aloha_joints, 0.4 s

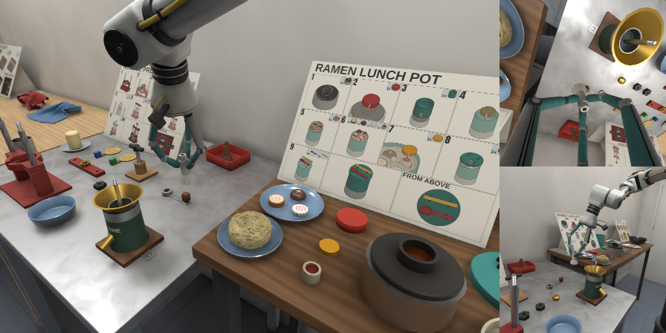R joints 87 33 -120 127 51 -57 19, 459 10 150, 21 22 -95, 2 97 23, 16, tips 0 -15 198, 12 7 199, -13 7 199. Torso joints 486. Camera 84 -437 441, 72 51 -47, 58 -81 0
[1.521, 0.583, -2.097, 2.221, 0.886, -1.001, 0.338, 0.09, 0.000, -0.015, 0.198, 0.012, 0.007, 0.199, -0.013, 0.007, 0.199, 0.486]

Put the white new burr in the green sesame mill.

[1.647, 0.569, -2.125, 2.284, 1.091, -0.929, -0.010, 0.01, 0.000, -0.003, 0.195, -0.007, -0.003, 0.191, 0.006, -0.004, 0.191, 0.486]
